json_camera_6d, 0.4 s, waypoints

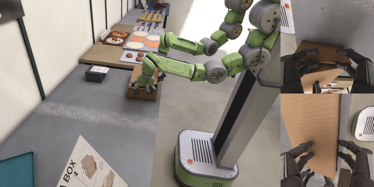R 85 -102 1165, -26 77 58, 96 28 6, 66, tips 18 -45 143, 18 37 143, -18 37 143, -18 -47 142. L 12 -10 1079, -16 56 81, -98 -2 -17, 41, tips 19 29 131, 18 -29 131, -18 -27 130, -18 29 130. Base. Camera 697, 7 -81 -58
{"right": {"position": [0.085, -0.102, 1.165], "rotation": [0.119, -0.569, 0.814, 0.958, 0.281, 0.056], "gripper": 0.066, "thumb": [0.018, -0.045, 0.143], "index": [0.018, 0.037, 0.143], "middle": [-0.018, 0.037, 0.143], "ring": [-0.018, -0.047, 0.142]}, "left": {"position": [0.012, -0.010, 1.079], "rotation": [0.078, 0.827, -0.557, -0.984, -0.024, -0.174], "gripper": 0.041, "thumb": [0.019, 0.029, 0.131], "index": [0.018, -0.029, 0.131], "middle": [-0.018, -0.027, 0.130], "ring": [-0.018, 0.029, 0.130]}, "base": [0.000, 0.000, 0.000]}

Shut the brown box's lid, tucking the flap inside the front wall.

{"right": {"position": [0.090, -0.090, 1.173], "rotation": [0.120, -0.571, 0.812, 0.992, 0.098, -0.078], "gripper": 0.062, "thumb": [0.018, -0.038, 0.143], "index": [0.018, 0.040, 0.143], "middle": [-0.018, 0.040, 0.143], "ring": [-0.018, -0.035, 0.142]}, "left": {"position": [0.012, -0.007, 1.082], "rotation": [0.080, 0.824, -0.562, -0.984, -0.025, -0.176], "gripper": 0.041, "thumb": [0.019, 0.028, 0.131], "index": [0.018, -0.028, 0.131], "middle": [-0.018, -0.036, 0.134], "ring": [-0.018, 0.028, 0.130]}, "base": [0.000, 0.000, 0.000]}
